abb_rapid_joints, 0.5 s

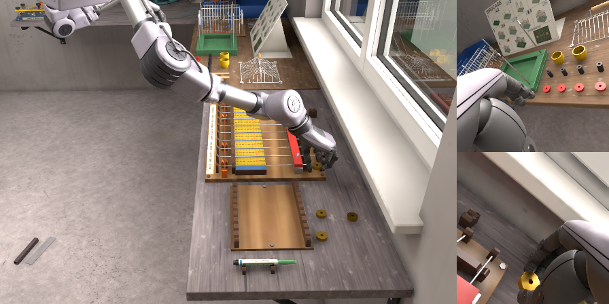R joints -21 53 75 27 -30 47, 337 -691 61, 0 -1 -100, 79 -62 0, 20, tips 15 29 124, 22 64 125, 5 64 125, -12 41 59, -27 38 54. L joints 2 27 112 23 -75 10, 487 386 190, 0 0 -100, -100 0 0, 96, tips 15 12 123, 26 -105 124, 5 -106 125, -16 -106 122, -40 -102 103. Torso joints 571. Base. Camera -498 -1305 743, 54 65 -53, 76 -65 -1
T_ROB_R: MoveAbsJ [-20.7,52.6,75.3,27.3,-30.1,47.5], vmax, fine, tool0;
T_ROB_R: g_MoveTo 19.8;
T_ROB_R: Set_thumb [15.2,29.1,124.1];
T_ROB_R: Set_index [22.0,64.2,125.4];
T_ROB_R: Set_middle [5.0,63.6,125.2];
T_ROB_R: Set_ring [-11.5,40.6,58.8];
T_ROB_R: Set_little [-27.2,38.0,54.3];
T_ROB_L: MoveAbsJ [1.5,27.1,112.0,22.7,-74.6,10.0], vmax, fine, tool0;
T_ROB_L: g_MoveTo 96.0;
T_ROB_L: Set_thumb [15.0,12.0,123.1];
T_ROB_L: Set_index [25.9,-105.5,124.4];
T_ROB_L: Set_middle [5.0,-106.2,125.3];
T_ROB_L: Set_ring [-16.1,-106.3,121.7];
T_ROB_L: Set_little [-39.7,-102.0,103.2];
Set_torso [571.0];
Set_base [0.0,0.0,0.0];

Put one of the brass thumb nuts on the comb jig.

T_ROB_R: MoveAbsJ [-23.3,59.4,86.5,60.1,-28.1,0.6], vmax, fine, tool0;
T_ROB_R: g_MoveTo 4.8;
T_ROB_R: Set_thumb [16.3,44.8,119.4];
T_ROB_R: Set_index [21.0,56.4,123.3];
T_ROB_R: Set_middle [5.0,55.7,122.3];
T_ROB_R: Set_ring [-11.5,41.8,56.1];
T_ROB_R: Set_little [-27.3,39.3,51.8];
T_ROB_L: MoveAbsJ [1.5,27.0,112.1,22.6,-74.6,10.0], vmax, fine, tool0;
T_ROB_L: Set_index [25.9,-105.4,124.4];
Set_base [0.0,-0.2,0.0];
